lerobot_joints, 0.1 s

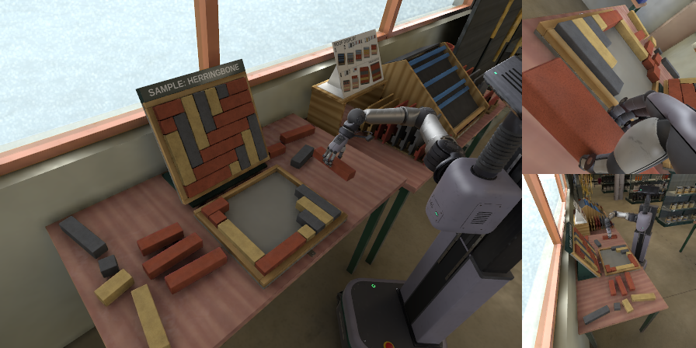R joints 99 104 81 116 -72 -60 -34, 386 -331 905, 0 0 -100, 75 66 0, 43, tips 13 12 105, 18 67 106, 3 67 105, -10 67 102. Torso joints 716. Base. Camera 707 700 1720, -1 -75 -66, -100 -3 6
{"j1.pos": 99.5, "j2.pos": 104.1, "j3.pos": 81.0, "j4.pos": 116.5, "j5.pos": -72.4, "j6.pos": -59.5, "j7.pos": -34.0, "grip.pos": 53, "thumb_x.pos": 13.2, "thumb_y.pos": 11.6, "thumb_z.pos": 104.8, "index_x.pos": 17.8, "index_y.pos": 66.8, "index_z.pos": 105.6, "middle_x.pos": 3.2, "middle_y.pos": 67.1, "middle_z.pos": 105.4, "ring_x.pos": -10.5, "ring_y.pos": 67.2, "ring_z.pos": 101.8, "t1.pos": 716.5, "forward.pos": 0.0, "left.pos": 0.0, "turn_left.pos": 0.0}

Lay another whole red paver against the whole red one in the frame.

{"j1.pos": 100.1, "j2.pos": 104.1, "j3.pos": 82.1, "j4.pos": 116.5, "j5.pos": -72.1, "j6.pos": -61.0, "j7.pos": -33.4, "grip.pos": 34, "thumb_x.pos": 14.5, "thumb_y.pos": 41.4, "thumb_z.pos": 96.6, "index_x.pos": 17.3, "index_y.pos": 48.5, "index_z.pos": 102.2, "middle_x.pos": 3.4, "middle_y.pos": 56.9, "middle_z.pos": 103.0, "ring_x.pos": -10.2, "ring_y.pos": 63.0, "ring_z.pos": 101.2, "t1.pos": 716.8, "forward.pos": -0.1, "left.pos": 0.0, "turn_left.pos": 0.0}
